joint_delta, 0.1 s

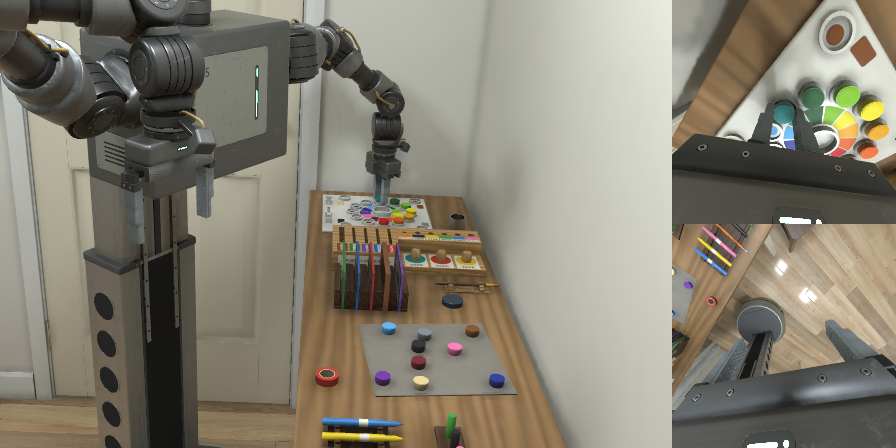R joints 147 53 -122 136 -78 33 167, 361 -348 406, 0 0 -100, 0 -100 0, 110. L joints 97 119 -138 72 -49 8 -66, -4 767 27, 0 0 -100, 91 -41 0, 26. Torso joints 818. Base. Camera 1106 -1029 833, -53 75 -39, 81 59 5

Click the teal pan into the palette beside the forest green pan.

R500501500500500499500500 L499500501500500501500474 B500500500
